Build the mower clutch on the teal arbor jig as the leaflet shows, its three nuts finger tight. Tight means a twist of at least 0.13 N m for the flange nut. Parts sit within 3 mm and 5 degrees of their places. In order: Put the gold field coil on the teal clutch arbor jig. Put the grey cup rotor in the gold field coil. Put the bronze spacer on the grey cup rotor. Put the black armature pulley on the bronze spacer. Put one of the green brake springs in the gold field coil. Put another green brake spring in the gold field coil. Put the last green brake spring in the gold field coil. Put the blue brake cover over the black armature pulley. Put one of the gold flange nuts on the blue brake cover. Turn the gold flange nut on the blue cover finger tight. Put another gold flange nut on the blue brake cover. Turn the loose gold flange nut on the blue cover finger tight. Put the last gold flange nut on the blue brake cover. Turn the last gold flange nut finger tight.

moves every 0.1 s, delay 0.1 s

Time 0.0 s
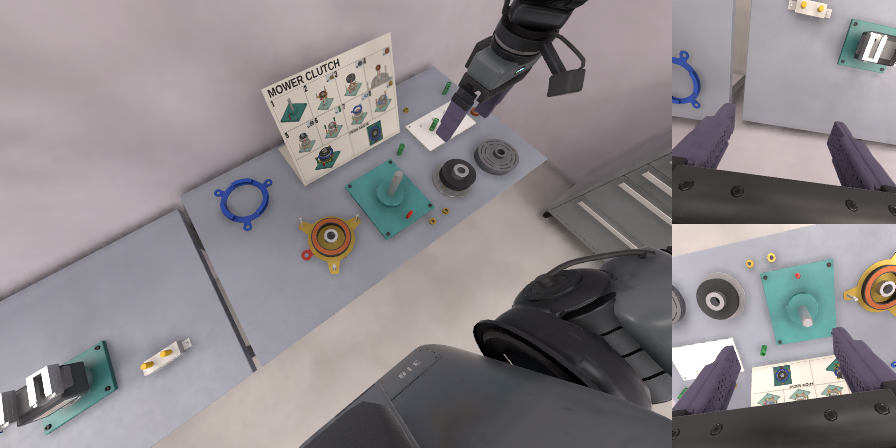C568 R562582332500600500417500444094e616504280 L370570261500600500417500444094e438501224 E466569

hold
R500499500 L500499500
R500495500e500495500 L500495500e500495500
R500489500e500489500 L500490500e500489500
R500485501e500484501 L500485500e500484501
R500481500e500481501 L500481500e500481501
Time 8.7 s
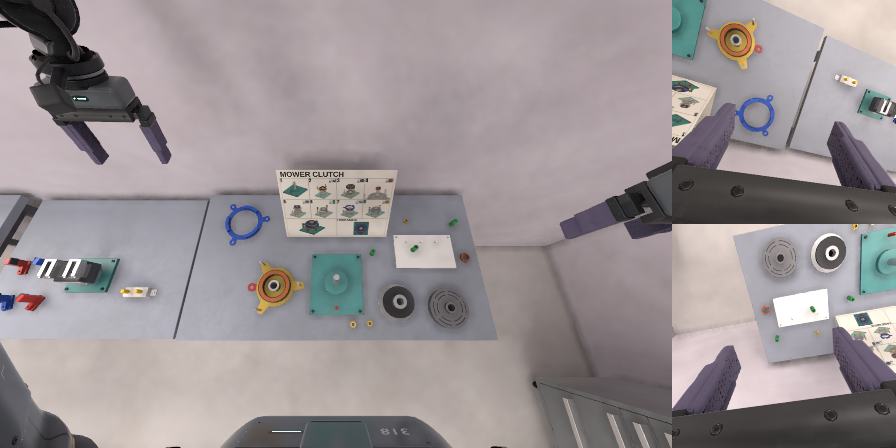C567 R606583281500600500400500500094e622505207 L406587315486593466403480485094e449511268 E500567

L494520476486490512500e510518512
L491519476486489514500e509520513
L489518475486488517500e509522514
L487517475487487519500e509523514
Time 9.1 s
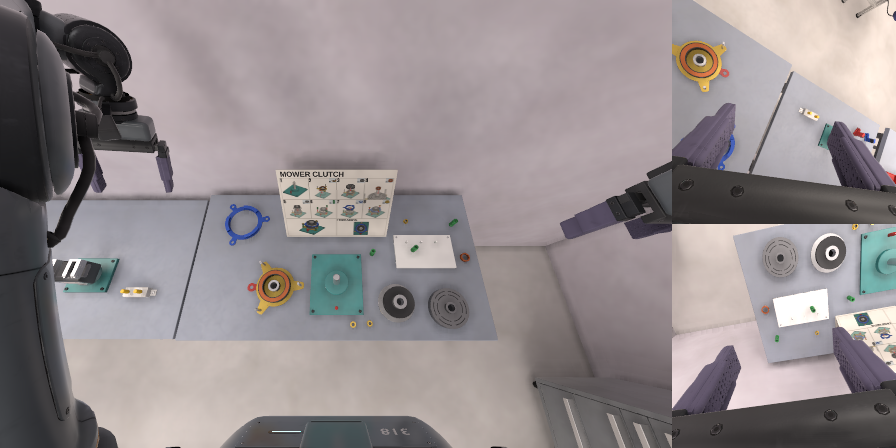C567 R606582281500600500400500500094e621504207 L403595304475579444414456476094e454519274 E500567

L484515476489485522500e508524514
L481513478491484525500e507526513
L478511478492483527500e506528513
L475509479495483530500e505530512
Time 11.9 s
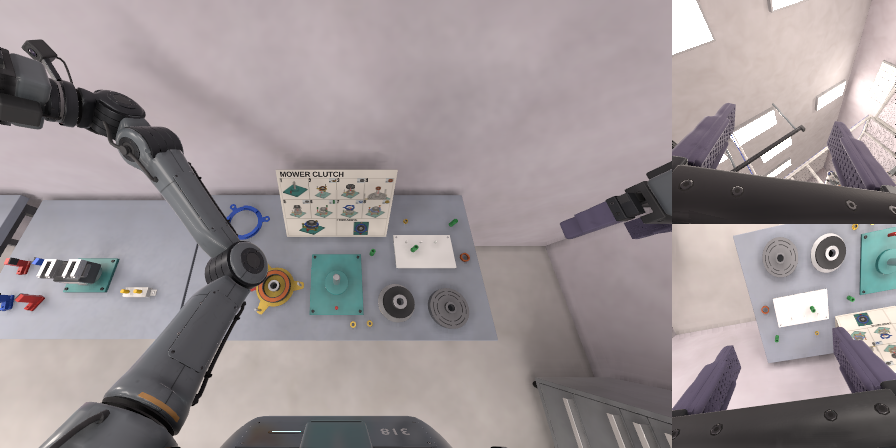C567 R606582281500600500400500500094e622505207 L377526317456417465417552480094e446616272 E500567

L548450529486520533500e448515488
L546464521486515533500e444513486
L544477515486511532500e443508483
L543489513485509532500
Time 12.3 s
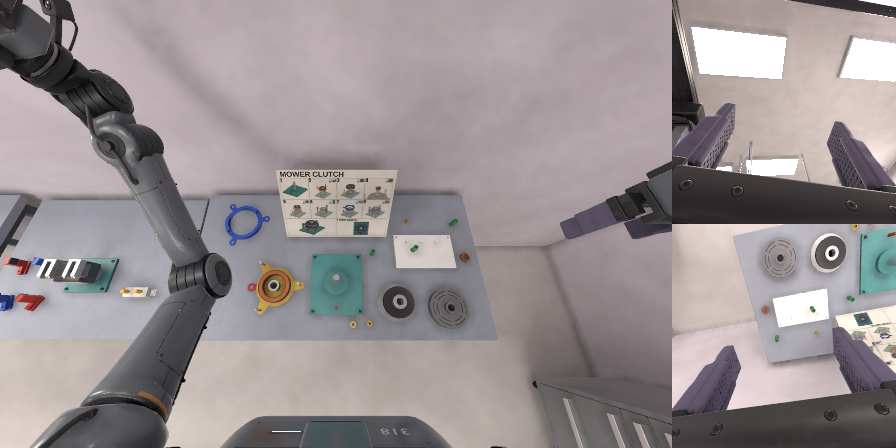C567 R606582281500600500400500500094e622505207 L398510327496401490400504498094e424621266 E500567

L543500512484508532500
L544511513483508531500
L544521514481507530500
L543532515479506530500
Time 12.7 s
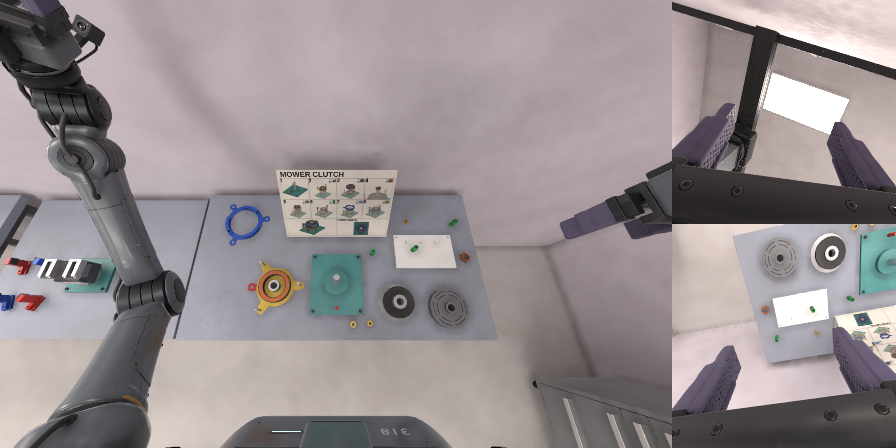C567 R606583281500600500400500500094e622505207 L417514333541410513409461516094e401621256 E500567

L540543515478505530500
L534553513477504530500
L528562510476503529500
L521570507474502528500
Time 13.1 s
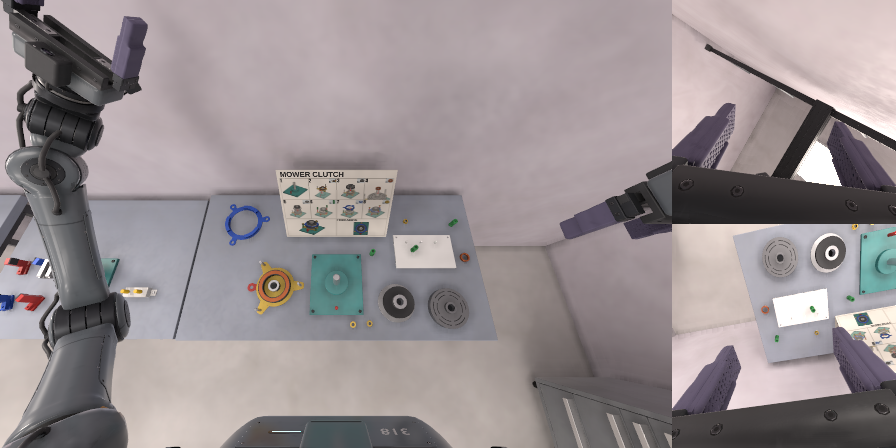C567 R606583281500600500400500500094e622505207 L433537339575444535434437541094e381613244 E500567

L513575502474501528500
L504578496474500527500
L496581491473499526500
L488582484473498526500
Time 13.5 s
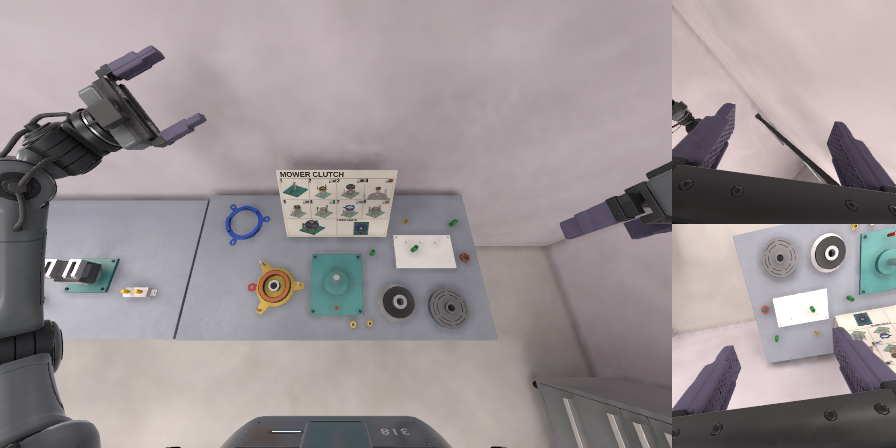C567 R606583281500600500400500500094e622505207 L436572338588495547460438568094e367601232 E500567

L479580478474497526500
L471577471474496525500
L465573465474496524500
L461570458474495524500e486459480
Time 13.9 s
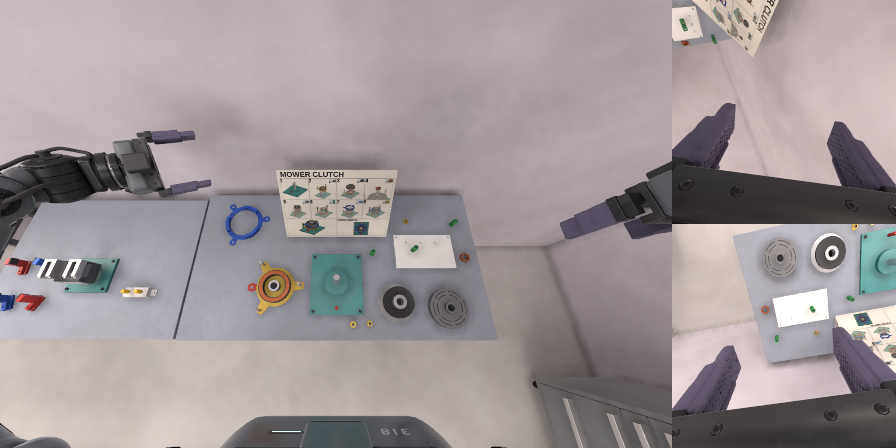C567 R606583281500600500400500500094e622505207 L426602328580540545475454585094e360589223 E500567

L457567451473495526500e490459483
L454565441473495527500e493462485
L460558441476495525500e496473488
L474548448481497520500
